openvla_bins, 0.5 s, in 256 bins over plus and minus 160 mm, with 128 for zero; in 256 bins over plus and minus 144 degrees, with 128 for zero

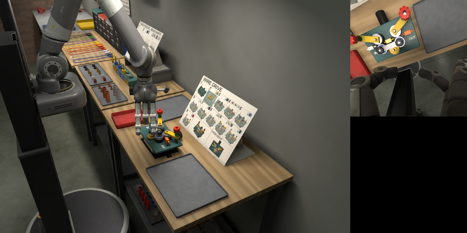R -126 9 1234, 0 85 52, 6 52 -85, 45, tips 0 -36 158, 30 118 162, 0 33 160, -30 124 158. Base. Camera 863, 1 -85 -52

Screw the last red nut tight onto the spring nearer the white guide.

101 166 25 128 102 112 76 128 128 128 128 127 130 128 128 128 128 128 128 128 128 128
